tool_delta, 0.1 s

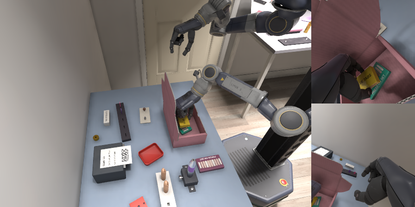R 89 422 712, -24 93 -29, -96 -27 -9, 25, tips 15 19 124, 15 74 126, 6 44 74, -10 40 66, -21 39 60. L 109 663 552, 4 97 -24, 99 0 17, 26, tips 14 -17 124, 15 -72 125, 6 -45 63, -10 -43 56, -22 -42 51. Base. Camera 723, -1 72 70, 100 2 0

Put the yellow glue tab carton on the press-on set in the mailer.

R486522549511511520495t500503500i500497500m500500501r499500500l501500500 L504500513500500500485t501488498i502511498m500500500r500501500l500500500 B500500500
